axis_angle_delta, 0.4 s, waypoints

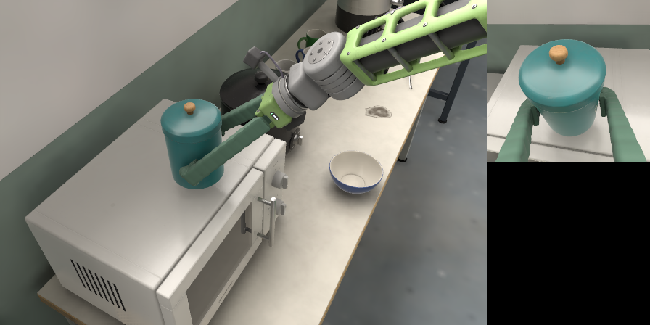R 618 497 370, 36 62 -70, 86 -50 0, 107. Camera -12 581 949, 70 -18 -69, -27 -96 -1

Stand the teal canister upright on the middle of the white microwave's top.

position: 4.9 6.4 -2.0; rotation: 0.87 -0.46 -0.18 0.8; gripper: 9.8
